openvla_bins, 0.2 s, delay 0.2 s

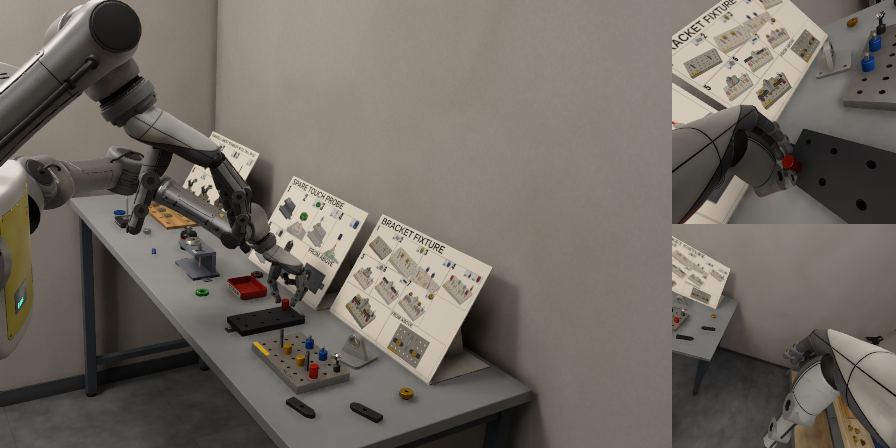R -183 -2 857, -8 95 31, 97 0 23, 104, tips 9 -10 133, 25 112 135, 7 113 135, -11 113 131. L -133 199 1864, -7 95 31, -100 -8 2, 23, tips 15 -31 134, 26 -70 136, 6 -70 135, -11 -44 71. Base. Camera 815, 7 -95 -31

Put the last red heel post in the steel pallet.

128 128 128 128 128 128 255 128 128 128 128 128 128 128 128 128 128 128 128 128 128 128 128 128 128 32 128 127 128 128 131 128 128 130 128 128 128 128 128 128 128
